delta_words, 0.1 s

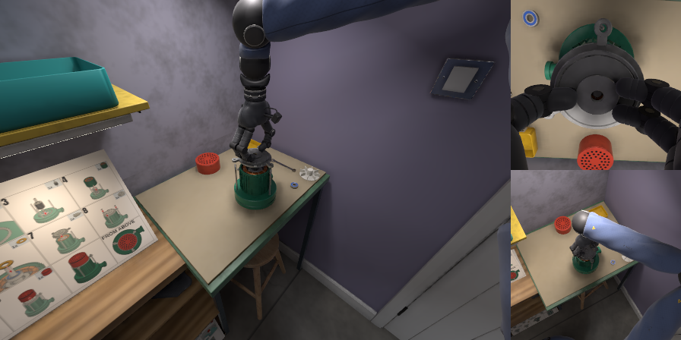R -1 341 548, 0 100 0, -68 0 -73, 37, tips 0 -30 159, 15 29 160, -15 29 160. Base. Head -8 36. Camera 534, 0 60 80, 100 0 0

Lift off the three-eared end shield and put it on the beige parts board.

R left 7 up 22 near 12 tipaway 0 close 15t500511495i500491496m500491496 B500500500 E500500
